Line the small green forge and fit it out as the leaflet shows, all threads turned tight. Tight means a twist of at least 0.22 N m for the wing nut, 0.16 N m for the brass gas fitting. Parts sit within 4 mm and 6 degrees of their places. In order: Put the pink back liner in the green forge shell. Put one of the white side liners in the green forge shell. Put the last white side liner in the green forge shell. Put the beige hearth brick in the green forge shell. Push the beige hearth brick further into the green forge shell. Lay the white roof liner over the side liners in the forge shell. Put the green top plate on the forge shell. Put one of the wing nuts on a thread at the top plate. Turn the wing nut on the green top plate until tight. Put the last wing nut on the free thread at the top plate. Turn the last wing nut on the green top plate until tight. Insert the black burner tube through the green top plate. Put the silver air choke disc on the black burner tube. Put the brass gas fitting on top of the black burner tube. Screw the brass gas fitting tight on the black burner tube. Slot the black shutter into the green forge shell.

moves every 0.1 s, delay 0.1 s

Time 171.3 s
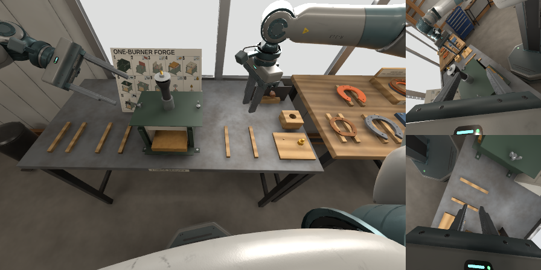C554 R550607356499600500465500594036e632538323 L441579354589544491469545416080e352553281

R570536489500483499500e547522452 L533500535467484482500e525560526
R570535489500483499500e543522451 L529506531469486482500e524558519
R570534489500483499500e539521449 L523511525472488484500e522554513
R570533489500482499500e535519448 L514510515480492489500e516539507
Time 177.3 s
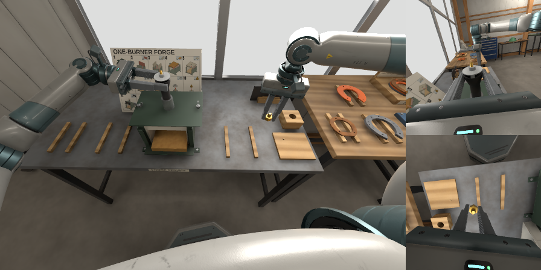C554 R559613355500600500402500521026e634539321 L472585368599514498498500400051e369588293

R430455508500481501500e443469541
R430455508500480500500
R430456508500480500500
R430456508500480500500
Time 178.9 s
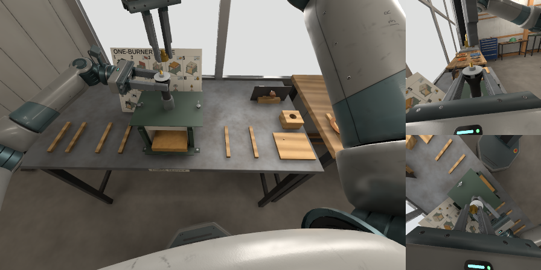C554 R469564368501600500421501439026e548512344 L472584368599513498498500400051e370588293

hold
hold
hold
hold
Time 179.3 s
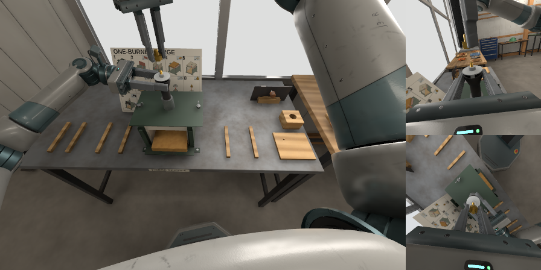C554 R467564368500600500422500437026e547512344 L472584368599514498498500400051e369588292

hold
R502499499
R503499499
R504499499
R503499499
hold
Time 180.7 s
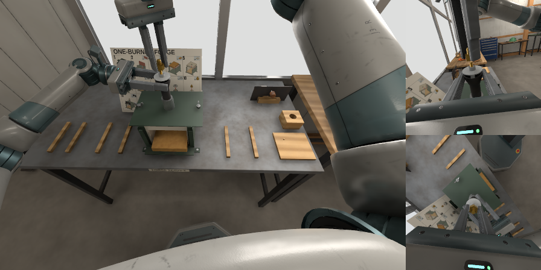C554 R467572368500600500423500437026e549517345 L472584368599514498498500400051e369588292

R501506498
hold
hold
R501501500
R501500501
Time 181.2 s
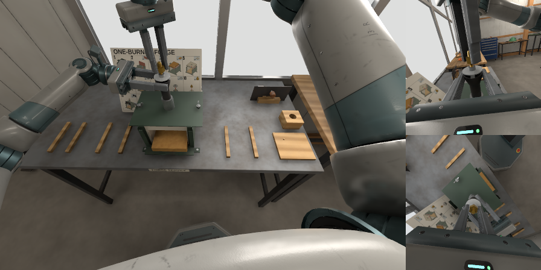C554 R467573368500600500423500436026e549517346 L472585368599514498498500400051e369588293

R500500501
R500500500
R500499498
R500498497
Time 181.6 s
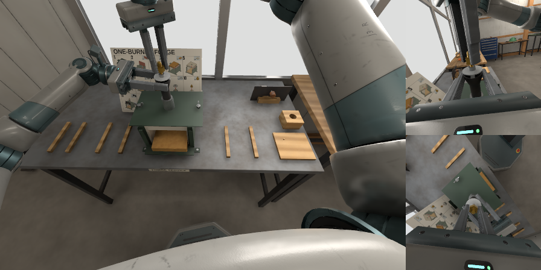C554 R467573368500600500423500436026e549517346 L472584368599514498498500400051e370588293

R501498496
hold
R503499497
hold
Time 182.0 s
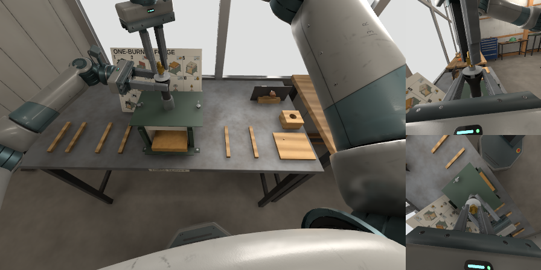C554 R467573367500600500423500436026e549517346 L472584367599514498498500400051e370588292

R504499498
R503499499
R503499500
L500499499
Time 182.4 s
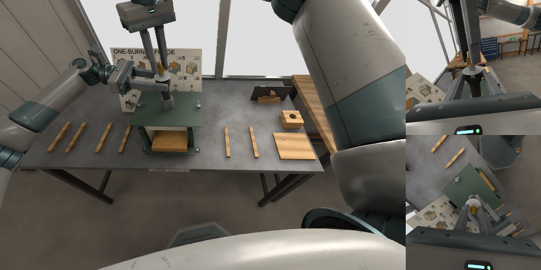C554 R468573367500600500423500436026e550517346 L472584367599514498498500400051e370588293

R502499500
R501499500 L500499499500500500500
R501499499
R501500498
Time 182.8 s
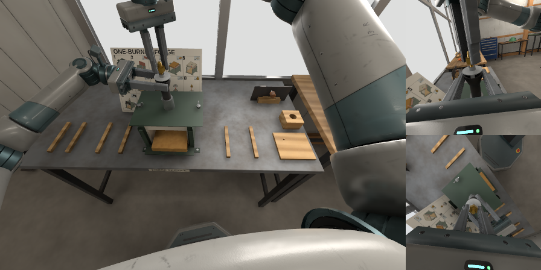C554 R468573368500600500423500436026e549517346 L472584367599514498498500400051e370588293

hold
R501501498
hold
hold
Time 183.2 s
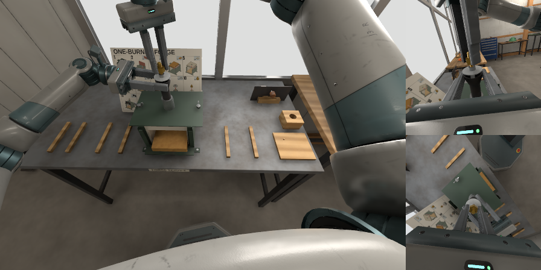C554 R467574367500600500423500436026e549518346 L472584367599514498498500400051e370588293

hold
R502501499
R502502499500504500500
R502502499500524500500e499496499
R501501498500548500500
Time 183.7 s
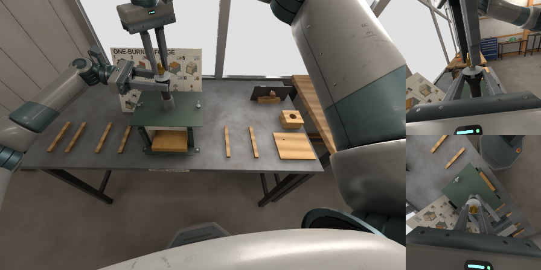C554 R467575367500600500421500439026e549518346 L472584367599514498498500400052e370588293

R501500498500565500500
R501500498500572500500
R501500499500574500500e499487494
R501500499499575500500
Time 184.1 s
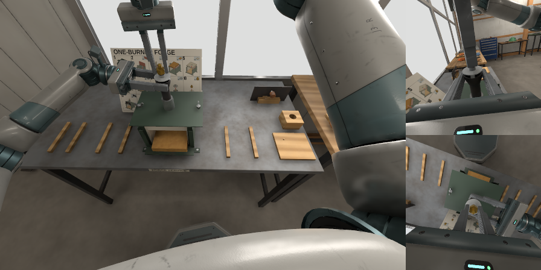C554 R467575368500600500400500507026e549513344 L472585367599514498498500400051e370588293

R501500499500575500500
R502500498500575500500
R502499498500575500500e497484493
R502499498500575501500
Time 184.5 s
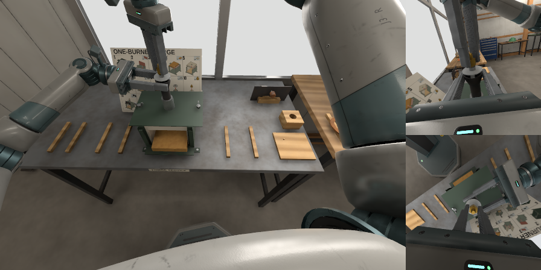C554 R467575368500600500441500581026e549508342 L472584367599514498498500400051e370588293

R501499499500575501500
R501499498499574500500e494483490
R501499499499574500500
R501499498499575500500
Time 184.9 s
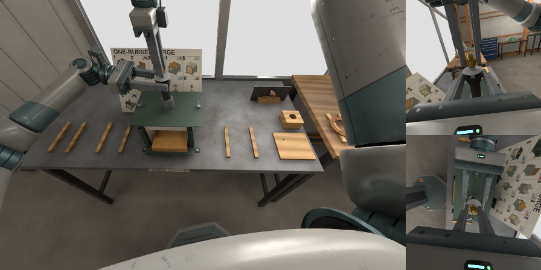C554 R467575368499600500524500597026e548501339 L472585367599514498498500400051e370588293

R502499498500575500500
R502499498500575500500e490481487
R502499498500574500500
R501499499500575500500
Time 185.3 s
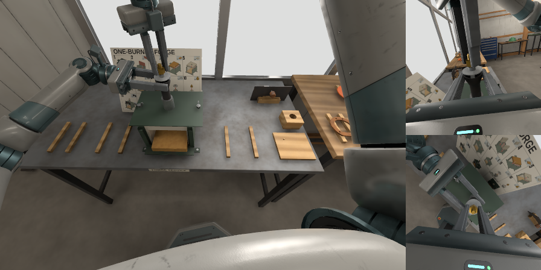C554 R467575368500600501590500543026e546494334 L472584367599514498498500400051e370588293

R501499499500575500500
R501499499500575500500e484481484
R502499498500574500500
R502499498500574500500
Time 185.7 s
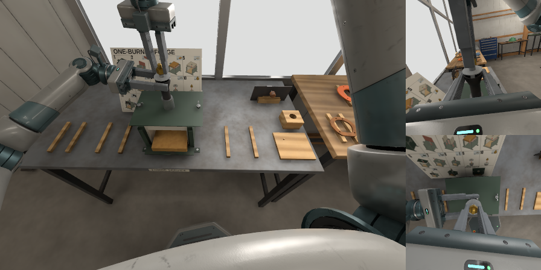C554 R467575368500600501591500458026e541487328 L472585367599514498498500400051e370588293

R502499498500574500500
R502499499500571500500
R502499499500551500500
hold
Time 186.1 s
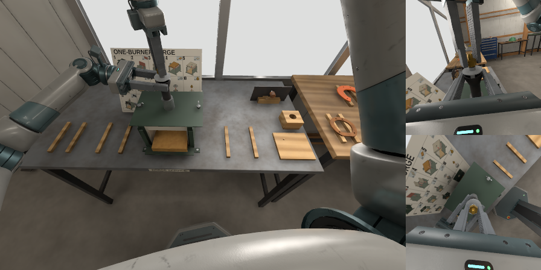C554 R467575368500600501529501404026e536482322 L472585368599514498498500400051e370588293

hold
R502499499500502500500
hold
hold
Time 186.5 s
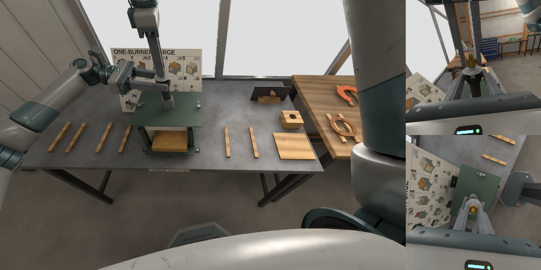C554 R467575368500600501514501401026e535481322 L472585368599514498498500400051e370588293

R501499498500475500510e514520520
R501498498500451500500e523530530
R502498499500432500500
R502498501500427500500
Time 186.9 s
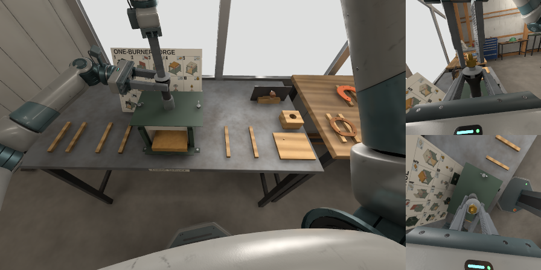C554 R467575367500600500546500411036e542487329 L472584368599513498498500400051e370588293

R501498499500426500500
R501499499500426500500
R501499499500425500500
R502499499500425500500e506522515
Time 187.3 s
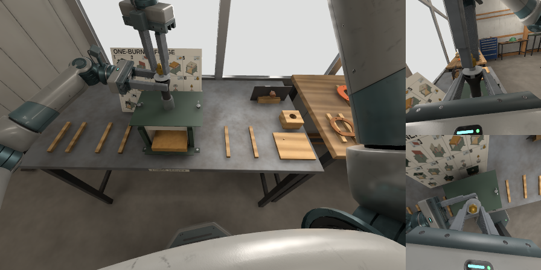C554 R468574367500600500597500477036e546495335 L472584368599514498498500400051e370588293

R501499499500425500500
R501499499500425500500
R501499499500425500500
R501500499500426500500
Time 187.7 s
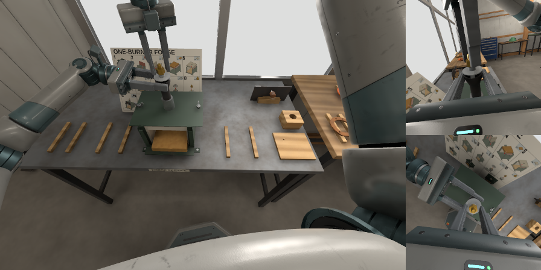C554 R467575367500600500579500561036e548502339 L472585368599514498498500400051e370588293

R501499499500426500500e502520510
R501499499500426500500
R501499499500428500500e501514506
R501499499500431500500e500511504
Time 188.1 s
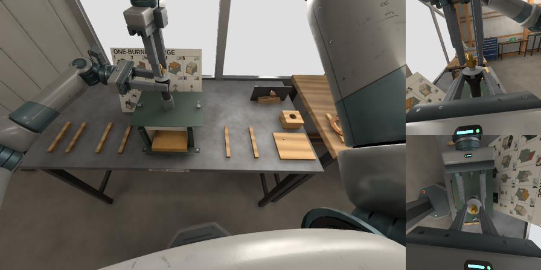C554 R467575367500600500504500600036e549508342 L472585367599514498498500400051e370588292

R501499499500431500500
R501499499501429500500
R502500499500427500500
R501500499500426500500e499516506
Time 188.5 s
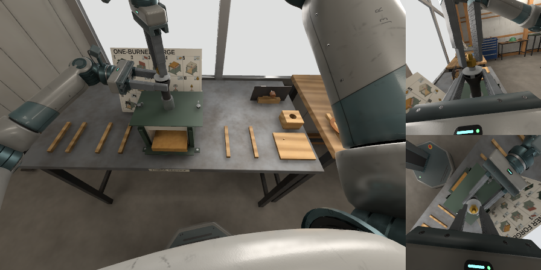C554 R467574367500600500430500571036e550512344 L472584368599514498498500400051e370588293

R501499499500426500500
R501499499501425500500
R501499499501425500500
R501499499501426499500
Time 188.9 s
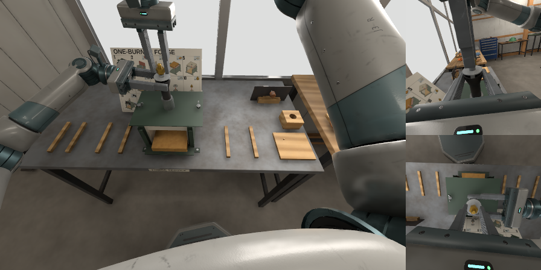C554 R467574367500600500400500492036e550517346 L472584368599514498498500400051e370588293

R501499499500443499500
R501499499500466499500
hold
hold
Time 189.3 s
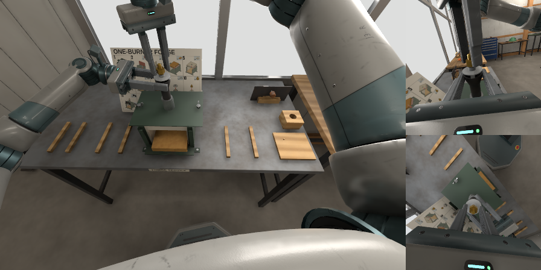C554 R467574367500600500423500436036e549520346 L472584367599514498498500400051e370588293

hold
hold
R501499499500525501464e500496499
R501499499500549501500
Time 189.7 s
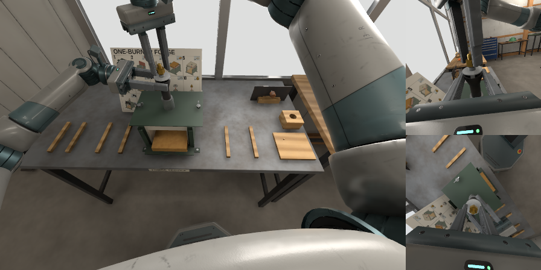C554 R467574367500600500423500436035e549519346 L472584367599514498498500400051e370588293

R501499499500568501500
R501499499500573500500e500488495
R501499499500574500500
R501499499499575500500
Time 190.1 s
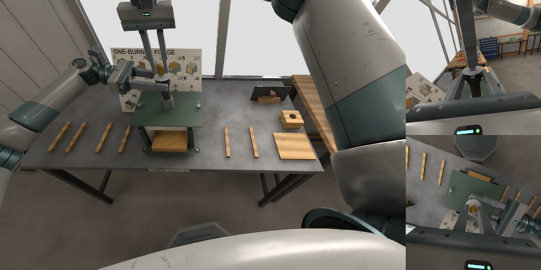C554 R467575367500600500400500506026e549515345 L472585368599514498498500400051e370588293

R502499499499575501500e498487495
R502499499500575501500
R502499499500575500500
R502499499500575500500
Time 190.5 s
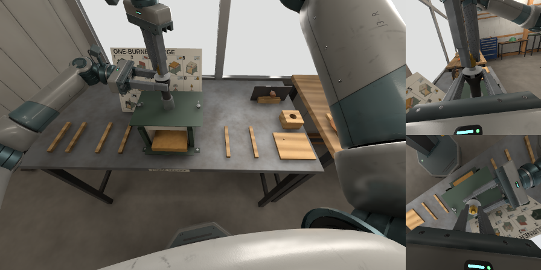C554 R467574367499600500440500580026e549509343 L472584367599514498498500400051e370588293

R502499499499575500500e496485493
R502499499499575500500
R502499499499575500500
R502499498499575500500
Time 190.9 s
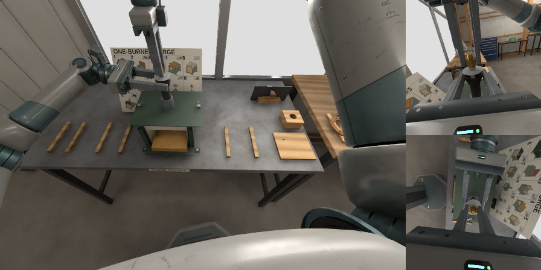C554 R467575368499600500524500597026e549504340 L472584367599514498498500400051e370588293

R502499498499575500500e493482490
R502499498500574500500
R502499498499574500500
R502499498499575500500
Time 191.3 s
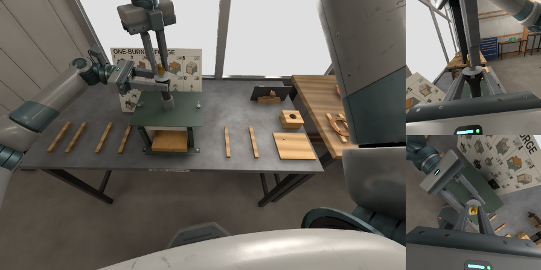C554 R467575368499600501590500544026e547497336 L472585367599514498498500400051e370588293

R502499498499575500500e488482486
R502499498499575500500
R501499498500575500500
R501499498500575500500
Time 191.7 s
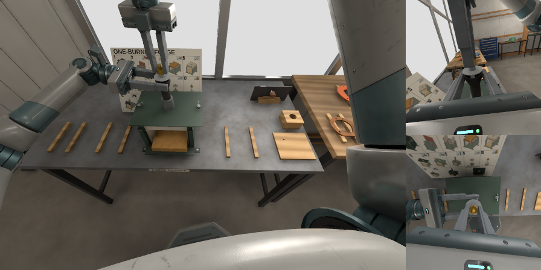C554 R467575368499600500591501459026e544490331 L472584367599514498498500400051e370588293

R501499498500575500500
R501499498499570500500
R501499498499550500500
R501499498500527500500
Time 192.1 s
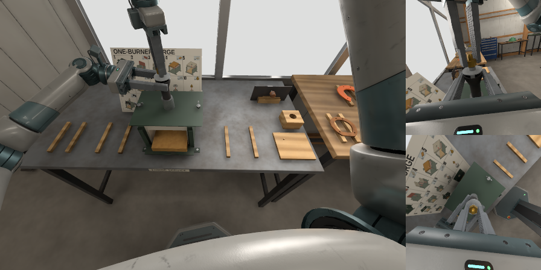C554 R467575368499600501529501404026e539484325 L472584368599514498498500400051e370588293

hold
hold
hold
hold
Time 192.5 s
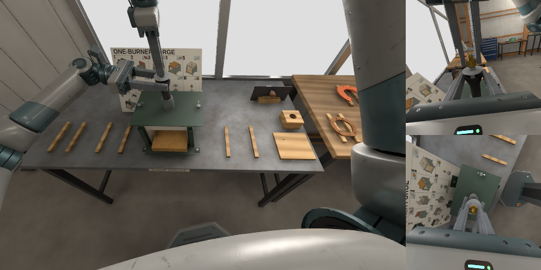C554 R467575368500600501515501401026e538483324 L472584367599513498498500400051e370588293

R501499499499475500510e502509508
R501500498499450500500
R501500499500432499500
R502500500500426500500
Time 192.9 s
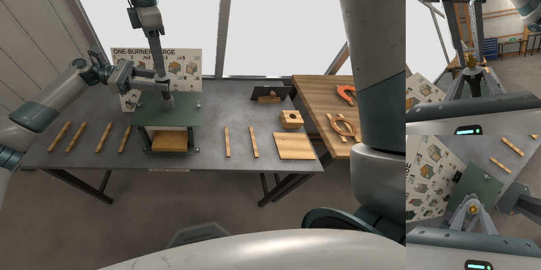C554 R467575367500600500556500417036e541486328 L472584368599513498498500400051e370588293

R502499500501425500500
R502499499500425500500
R501499499501425500500
R501499499500425500500e507523516
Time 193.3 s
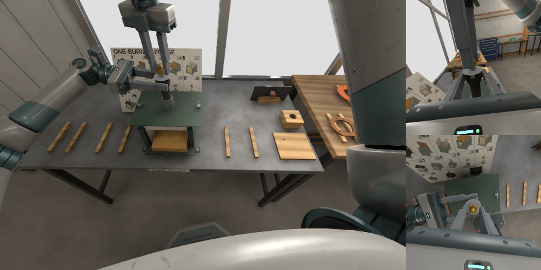C554 R467575367500600500600500490036e545494334 L472584368599514498498500400051e369588293

R501499499500425500500
R501499499500424500500
R501499499501424500500
R501499499501424500500
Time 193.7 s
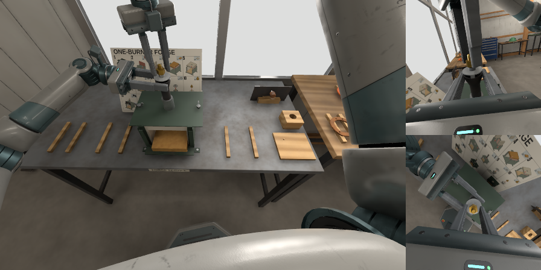C554 R467575367500600500570500571036e548501339 L472585368599514498498500400051e370588293

R502499499501425500500e502519510
R502500499500425500500
R501499499500425500500
R501499499500425500500
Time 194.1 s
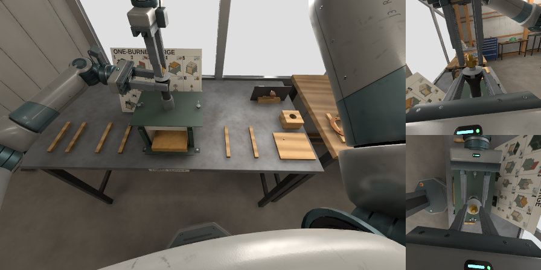C554 R468575367500600500490500599036e549507342 L472584368599514498498500400051e370588293

R501499499501424500500
R501499499501425500500e498517507
R501500499501425499500
R501499499500427499500
